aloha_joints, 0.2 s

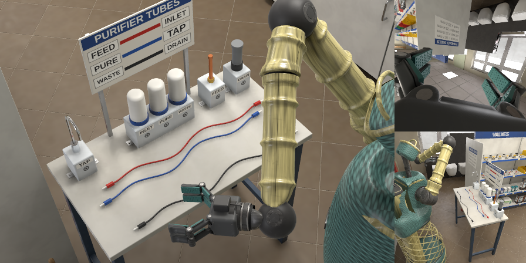R joints 141 0 82 122 55 91 129, 527 279 553, 97 18 -14, -16 97 16, 112. Torso joints 666. Camera 187 924 1707, 25 -59 -77, -93 -36 -3
[2.468, -0.003, 1.436, 2.131, 0.952, 1.593, 2.256, 1.00, 0.666]

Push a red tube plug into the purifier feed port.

[2.475, 0.015, 1.374, 2.140, 0.955, 1.550, 2.182, 1.00, 0.667]
